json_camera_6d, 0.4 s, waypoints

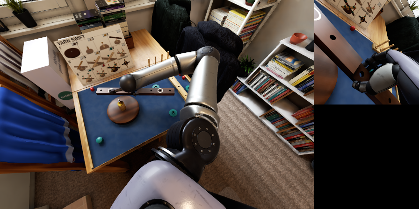R -122 -76 650, 1 51 86, 0 -86 51, 34, tips 13 16 104, 18 62 105, 3 62 105, -10 63 102. Base. Head -52 59. Camera 664, 0 -51 -86
{"arm": {"position": [-0.122, -0.076, 0.650], "rotation": [-1.000, 0.008, 0.009, -0.002, -0.861, 0.509], "gripper": 0.034, "thumb": [0.013, 0.016, 0.104], "index": [0.018, 0.062, 0.105], "middle": [0.003, 0.062, 0.105], "ring": [-0.010, 0.063, 0.102]}, "base": [0.000, 0.000, 0.000], "head": [-0.902, 1.033]}

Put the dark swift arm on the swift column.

{"arm": {"position": [-0.197, -0.057, 0.603], "rotation": [-0.919, 0.346, -0.190, -0.394, -0.789, 0.471], "gripper": 0.019, "thumb": [0.014, 0.044, 0.095], "index": [0.017, 0.045, 0.101], "middle": [0.004, 0.053, 0.103], "ring": [-0.010, 0.058, 0.101]}, "base": [0.000, 0.000, 0.000], "head": [-0.902, 1.031]}
